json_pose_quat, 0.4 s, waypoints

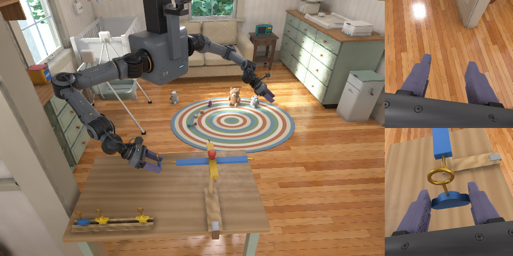R 456 -487 211, 60 56 -57, 69 -73 0, 56. L 529 425 157, 71 32 -63, 41 -91 0, 52. Base. Camera 1071 -949 937, -54 60 -58, 76 65 -3
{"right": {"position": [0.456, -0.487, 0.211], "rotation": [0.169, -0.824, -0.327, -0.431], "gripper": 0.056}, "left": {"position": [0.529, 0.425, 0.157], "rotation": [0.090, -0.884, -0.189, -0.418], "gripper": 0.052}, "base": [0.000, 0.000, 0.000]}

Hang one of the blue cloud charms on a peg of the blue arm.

{"right": {"position": [0.468, -0.476, 0.185], "rotation": [0.169, -0.824, -0.326, -0.431], "gripper": 0.046}}
